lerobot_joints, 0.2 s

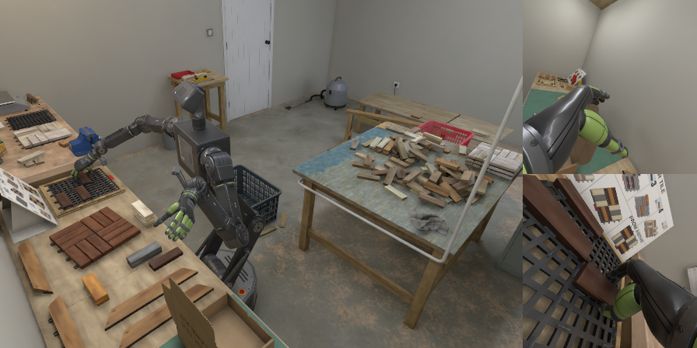R joints 50 74 -72 65 82 -19 -18, 525 -623 49, 18 -33 -93, 98 14 14, 42, tips 15 18 124, 24 75 126, 7 75 125, -10 43 56, -22 42 51. L joints 9 42 33 143 0 -91 89, 391 499 414, 92 20 -34, 8 -94 -34, 96, tips 15 12 123, 21 -106 124, 4 -106 125, -13 -107 122, -28 -104 102. Torso joints 461. Base. Camera 589 1326 1126, -48 -69 -54, -83 56 1
{"right_j1.pos": 50.3, "right_j2.pos": 73.7, "right_j3.pos": -71.8, "right_j4.pos": 64.7, "right_j5.pos": 81.5, "right_j6.pos": -18.6, "right_j7.pos": -18.1, "right_grip.pos": 43, "right_thumb_x.pos": 14.8, "right_thumb_y.pos": 18.1, "right_thumb_z.pos": 124.2, "right_index_x.pos": 23.6, "right_index_y.pos": 74.6, "right_index_z.pos": 125.6, "right_middle_x.pos": 6.7, "right_middle_y.pos": 74.9, "right_middle_z.pos": 125.3, "right_ring_x.pos": -10.3, "right_ring_y.pos": 43.1, "right_ring_z.pos": 56.1, "right_little_x.pos": -22.0, "right_little_y.pos": 41.8, "right_little_z.pos": 51.0, "left_j1.pos": 8.6, "left_j2.pos": 42.0, "left_j3.pos": 32.9, "left_j4.pos": 143.3, "left_j5.pos": 0.3, "left_j6.pos": -91.0, "left_j7.pos": 89.5, "left_grip.pos": 100, "left_thumb_x.pos": 15.1, "left_thumb_y.pos": 12.0, "left_thumb_z.pos": 123.1, "left_index_x.pos": 21.1, "left_index_y.pos": -105.7, "left_index_z.pos": 124.2, "left_middle_x.pos": 4.0, "left_middle_y.pos": -106.3, "left_middle_z.pos": 125.3, "left_ring_x.pos": -12.5, "left_ring_y.pos": -106.9, "left_ring_z.pos": 121.6, "left_little_x.pos": -28.2, "left_little_y.pos": -104.4, "left_little_z.pos": 102.2, "t1.pos": 461.4, "forward.pos": 0.0, "left.pos": 0.0, "turn_left.pos": 0.0}

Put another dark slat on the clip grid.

{"right_j1.pos": 49.7, "right_j2.pos": 73.0, "right_j3.pos": -70.6, "right_j4.pos": 62.7, "right_j5.pos": 89.8, "right_j6.pos": -19.9, "right_j7.pos": -25.6, "right_grip.pos": 28, "right_thumb_x.pos": 16.5, "right_thumb_y.pos": 39.1, "right_thumb_z.pos": 119.3, "right_index_x.pos": 22.6, "right_index_y.pos": 64.0, "right_index_z.pos": 123.6, "right_middle_x.pos": 6.3, "right_middle_y.pos": 64.2, "right_middle_z.pos": 122.3, "right_ring_x.pos": -10.4, "right_ring_y.pos": 43.4, "right_ring_z.pos": 55.9, "right_little_x.pos": -21.6, "right_little_y.pos": 41.6, "right_little_z.pos": 51.4, "left_j1.pos": 8.6, "left_j2.pos": 42.0, "left_j3.pos": 32.9, "left_j4.pos": 143.3, "left_j5.pos": 0.3, "left_j6.pos": -91.0, "left_j7.pos": 89.5, "left_grip.pos": 100, "left_thumb_x.pos": 15.0, "left_thumb_y.pos": 11.9, "left_thumb_z.pos": 123.1, "left_index_x.pos": 21.1, "left_index_y.pos": -105.6, "left_index_z.pos": 124.2, "left_middle_x.pos": 4.0, "left_middle_y.pos": -106.2, "left_middle_z.pos": 125.3, "left_ring_x.pos": -12.6, "left_ring_y.pos": -106.9, "left_ring_z.pos": 121.5, "left_little_x.pos": -28.2, "left_little_y.pos": -104.4, "left_little_z.pos": 102.2, "t1.pos": 461.4, "forward.pos": -0.1, "left.pos": 0.0, "turn_left.pos": 0.0}
